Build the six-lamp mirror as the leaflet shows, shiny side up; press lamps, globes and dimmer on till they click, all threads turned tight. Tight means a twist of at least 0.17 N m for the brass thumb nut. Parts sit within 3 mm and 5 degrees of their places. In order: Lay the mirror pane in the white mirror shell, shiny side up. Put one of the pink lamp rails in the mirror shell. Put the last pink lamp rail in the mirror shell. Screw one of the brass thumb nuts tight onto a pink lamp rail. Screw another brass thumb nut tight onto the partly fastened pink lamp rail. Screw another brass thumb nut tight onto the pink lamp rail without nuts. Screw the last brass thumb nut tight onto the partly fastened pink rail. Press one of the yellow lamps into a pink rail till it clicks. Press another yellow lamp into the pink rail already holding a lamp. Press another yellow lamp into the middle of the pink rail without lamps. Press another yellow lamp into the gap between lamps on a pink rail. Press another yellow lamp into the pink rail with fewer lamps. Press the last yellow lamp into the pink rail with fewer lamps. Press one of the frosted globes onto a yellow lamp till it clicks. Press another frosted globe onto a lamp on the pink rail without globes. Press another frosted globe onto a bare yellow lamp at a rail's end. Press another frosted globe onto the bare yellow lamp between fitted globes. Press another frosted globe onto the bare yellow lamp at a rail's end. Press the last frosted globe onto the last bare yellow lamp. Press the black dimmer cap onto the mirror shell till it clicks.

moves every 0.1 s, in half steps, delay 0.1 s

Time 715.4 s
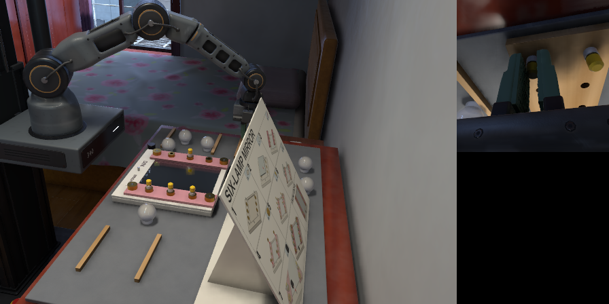C528 R525639545500600500598500483011e451550531

R500500500
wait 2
R500478500
R495460497
R468456476
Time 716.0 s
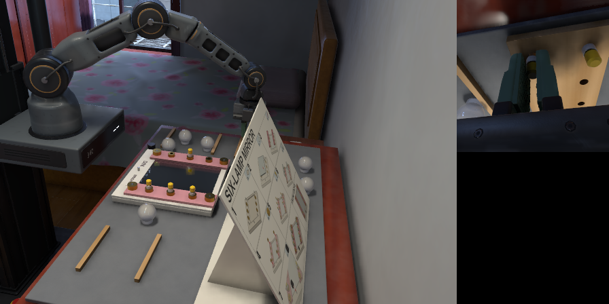C528 R524635545500600500598500483011e450548531

R438466452
R415472436
R405478430
R402482426
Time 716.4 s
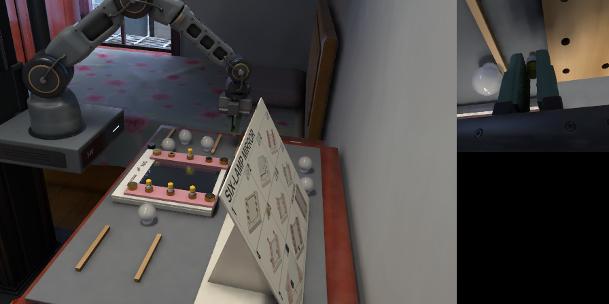C528 R508629533500600500598500483011e439532525

R402484426
R401484427
R401484427
R401484427
